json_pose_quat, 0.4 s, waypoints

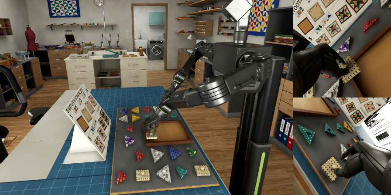R 336 -339 61, 0 0 -100, 94 34 0, 16, tips 13 19 104, 12 60 105, 5 37 63, -8 34 55, -18 33 50. L 523 96 71, 0 1 -100, -100 10 0, 4, tips 13 -26 104, 13 -48 106, 6 -38 54, -8 -35 48, -18 -35 44. Base. Camera 636 1031 597, -9 -94 -33, -99 10 -2
{"right": {"position": [0.336, -0.339, 0.061], "rotation": [0.001, 0.576, 0.817, 0.001], "gripper": 0.016, "thumb": [0.013, 0.019, 0.104], "index": [0.012, 0.060, 0.105], "middle": [0.005, 0.037, 0.063], "ring": [-0.008, 0.034, 0.055], "little": [-0.018, 0.033, 0.050]}, "left": {"position": [0.523, 0.096, 0.071], "rotation": [0.005, -0.672, 0.740, 0.004], "gripper": 0.004, "thumb": [0.013, -0.026, 0.104], "index": [0.013, -0.048, 0.106], "middle": [0.006, -0.038, 0.054], "ring": [-0.008, -0.035, 0.048], "little": [-0.018, -0.035, 0.044]}, "base": [0.000, 0.000, 0.000]}

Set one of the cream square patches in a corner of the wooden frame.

{"right": {"index": [0.013, 0.059, 0.105], "ring": [-0.009, 0.034, 0.055]}, "left": {"position": [0.513, 0.082, 0.063], "rotation": [0.003, -0.673, 0.740, 0.004], "gripper": 0.000, "thumb": [0.013, -0.034, 0.102], "index": [0.015, -0.039, 0.102]}}
